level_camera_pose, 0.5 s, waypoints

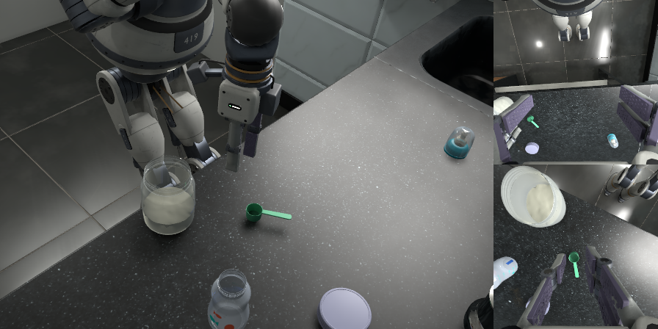R 34 524 560, -1 100 1, 34 -1 94, 31. L 66 364 905, 0 100 -1, 73 0 68, 120. Camera 655, 6 70 71, 100 -9 0
R509631390499600501534499594031 L516591476500600499573500568120

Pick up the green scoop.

R529653383500600500519500598031
